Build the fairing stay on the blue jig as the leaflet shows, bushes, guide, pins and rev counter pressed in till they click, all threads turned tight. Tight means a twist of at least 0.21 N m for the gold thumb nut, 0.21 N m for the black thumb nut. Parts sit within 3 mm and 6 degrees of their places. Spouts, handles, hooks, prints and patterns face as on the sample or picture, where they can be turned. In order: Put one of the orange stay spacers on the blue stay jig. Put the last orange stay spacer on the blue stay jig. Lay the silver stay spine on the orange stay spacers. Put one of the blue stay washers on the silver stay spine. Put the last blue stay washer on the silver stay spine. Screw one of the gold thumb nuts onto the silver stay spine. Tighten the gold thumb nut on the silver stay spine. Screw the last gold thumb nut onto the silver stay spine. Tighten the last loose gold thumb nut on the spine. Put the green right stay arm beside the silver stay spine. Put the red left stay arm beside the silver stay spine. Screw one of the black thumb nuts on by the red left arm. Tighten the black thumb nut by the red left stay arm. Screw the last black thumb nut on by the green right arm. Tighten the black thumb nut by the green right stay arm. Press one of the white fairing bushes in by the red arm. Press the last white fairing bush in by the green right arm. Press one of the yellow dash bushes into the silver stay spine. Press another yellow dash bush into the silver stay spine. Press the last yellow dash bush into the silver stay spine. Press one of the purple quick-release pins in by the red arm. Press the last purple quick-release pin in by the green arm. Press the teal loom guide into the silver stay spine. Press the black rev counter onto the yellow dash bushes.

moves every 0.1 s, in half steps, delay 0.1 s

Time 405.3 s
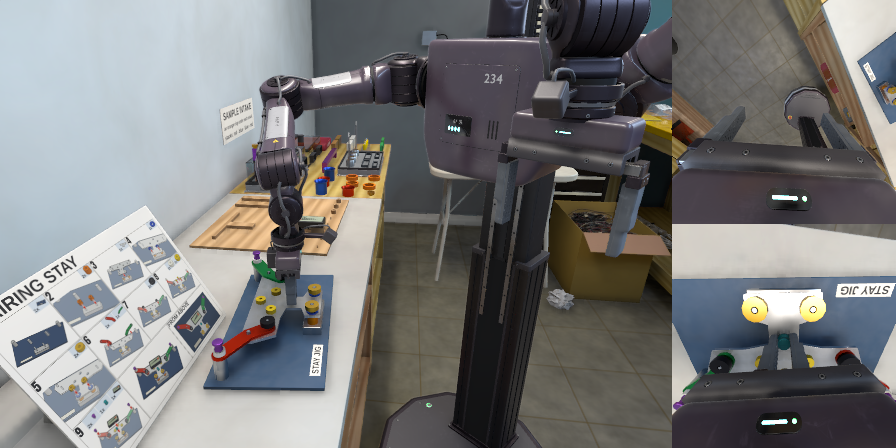C523 R475631453500600500505500400016e469532520 L561552361500600500432500573110e632473387

hold
hold
hold
R501498504
R501486504
R501468506500500500537
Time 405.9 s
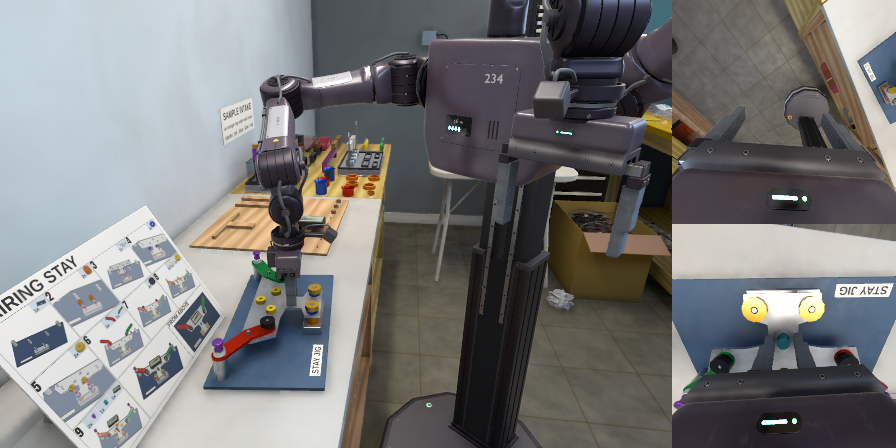C523 R475630453500600500505500400027e469532520 L561552361500600500432500573110e632473387

R502452525500502500500
R501446549e498466546
R500462577500502500500e500462565
R501486598500504500500e509482583
R503500606500506498500e517496595
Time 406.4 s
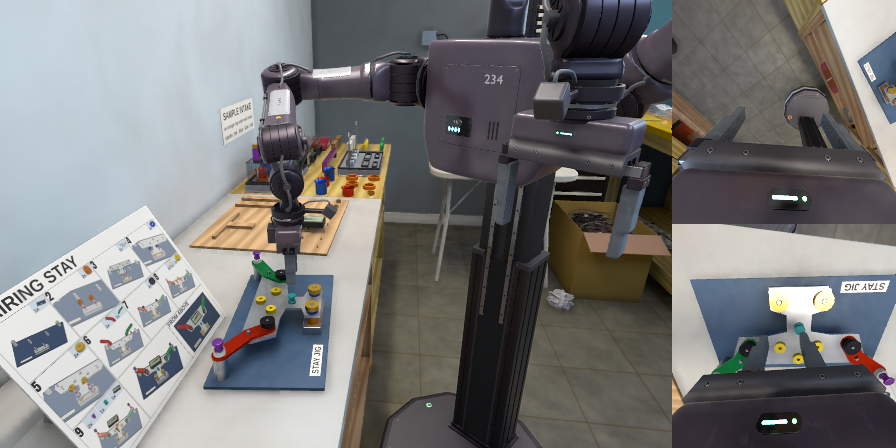C523 R475620463499600500504500400051e469525532 L561552360500600500432500573110e632474387

R501504608
R501502606500504500500
R502500604
R502502604502504500500
R504502604502504500500
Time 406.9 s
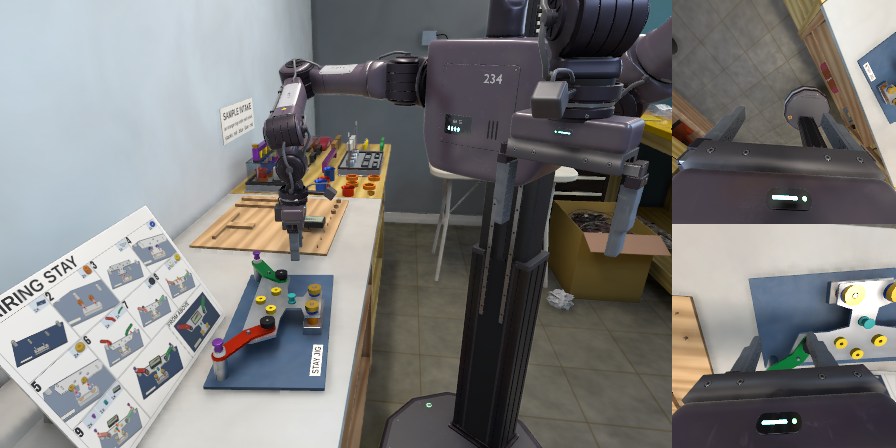C523 R475620492500600500499500400064e478525561 L561552361500600500432500573110e632473387

R504500604500504500500
R502500604500504500500
R502502604500504500500
R502502604500506500500
R502500604
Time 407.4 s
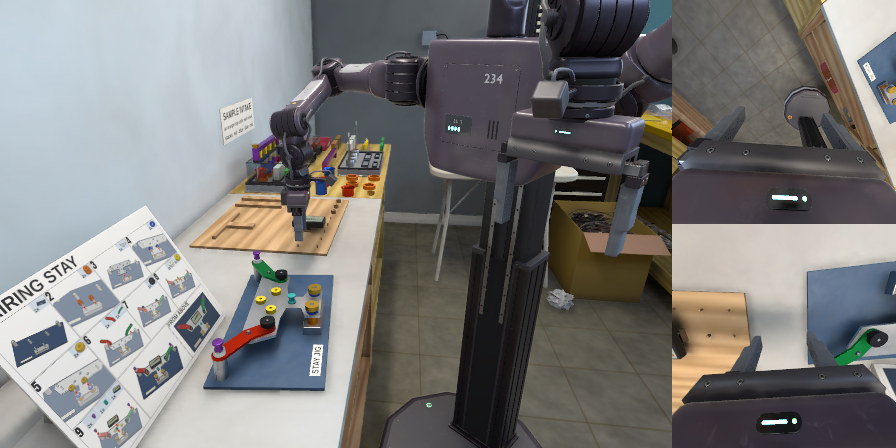C523 R475621520500600500496500400064e499525585 L561552361500600500432500573110e632473386

R504500604502504500500e586494544
R502500604502504500500e581496535
R502502604500504500500e577492526
R504504602500504500500e568488518
R502506602502504500500e557490512
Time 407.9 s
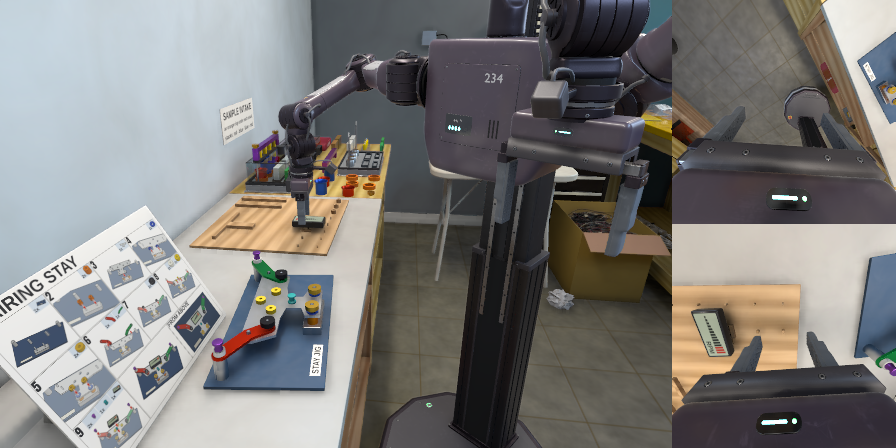C523 R475621549500600500491500400064e524523596 L561552361500600500432500574110e632473386

R502510600500504500500e547490509
R503514598500504500500e536494504
R503516584502504502500
R502514565502504502500
R502508545
